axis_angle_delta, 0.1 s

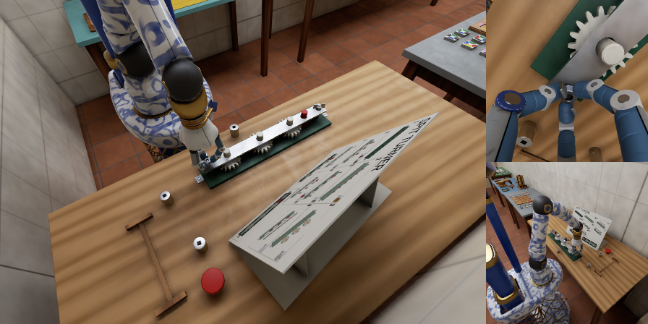R 397 37 913, 0 0 -100, 98 18 0, 13, tips 0 -12 147, 14 8 147, -13 7 147. Base. Camera 773 -45 1423, -51 26 -82, 52 85 -5

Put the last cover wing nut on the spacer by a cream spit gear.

position: 0.0 0.0 -0.5; rotation: 0.45 -0.78 -0.42 0.1; gripper: 0.0; thumb: 0.0 0.7 -0.4; index: -0.9 -0.5 -0.5; middle: 0.9 -0.5 -0.5
base: 0.0 0.0 0.0
